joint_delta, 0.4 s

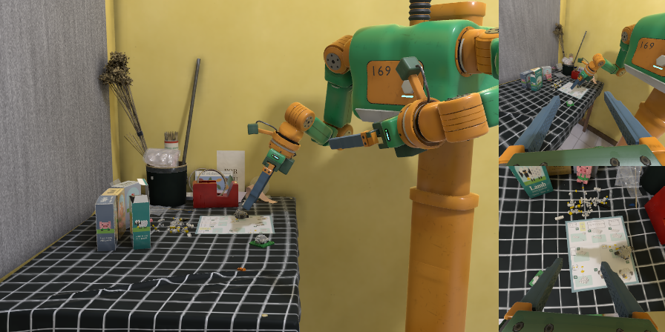R joints -24 20 -3 140 -9 -99 -118, 267 -284 74, 32 -36 -88, -78 -62 -2, 69. L joints 72 46 -83 55 -20 95 -88, 366 99 274, -29 -94 -20, -94 23 25, 80. Torso joints 796. Camera 1075 654 378, -64 -75 -18, -76 65 0

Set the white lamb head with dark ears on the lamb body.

R536462552468469431573500
